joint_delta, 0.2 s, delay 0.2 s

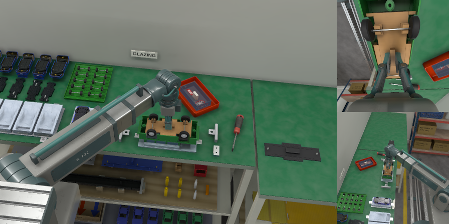R joints 40 93 62 62 -3 -91 49, 494 -394 92, 0 -7 -100, 100 0 0, 10. Torso joints 599. Base. Camera -562 -425 1337, 67 2 -74, 9 -99 5

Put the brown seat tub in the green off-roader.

R513492506506530482488497
